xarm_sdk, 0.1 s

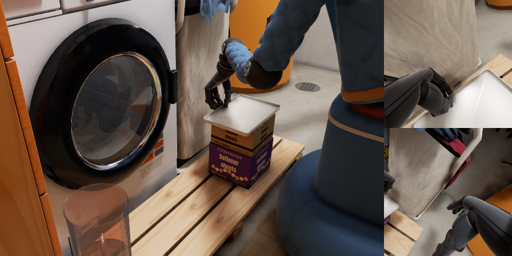R 494 -302 515, 0 0 -100, 100 0 0, 96, tips 17 -13 122, 29 106 123, 6 107 125, -18 107 121. L 557 -6 307, -34 0 -94, -94 0 34, 2, tips 18 -42 120, 25 -58 122, 6 -61 123, -14 -61 121. Camera -51 1021 891, 51 -70 -50, -81 -59 1
right.set_servo_cartesian([494.0, -302.2, 515.2, -180.0, 0.0, 90.0])
right.set_gripper_position(850)
right.move_thumb(16.8, -12.7, 121.9)
right.move_index(29.1, 106.0, 123.5)
right.move_middle(5.6, 107.0, 124.6)
right.move_ring(-18.0, 106.8, 121.1)
left.set_servo_cartesian([556.7, -5.6, 306.9, 160.0, -0.3, -90.2])
left.set_gripper_position(16)
left.move_thumb(18.0, -41.5, 119.8)
left.move_index(24.6, -58.3, 122.3)
left.move_middle(5.6, -61.3, 122.5)
left.move_ring(-13.9, -61.4, 121.1)

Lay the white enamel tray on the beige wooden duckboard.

right.move_index(29.1, 105.9, 123.5)
left.set_servo_cartesian([557.5, -4.6, 307.5, 160.1, -0.2, -90.1])
left.set_gripper_position(0)
left.move_thumb(20.0, -56.5, 112.8)
left.move_index(23.6, -48.9, 119.1)
left.move_middle(5.6, -57.3, 121.2)
left.move_ring(-14.0, -60.6, 121.2)
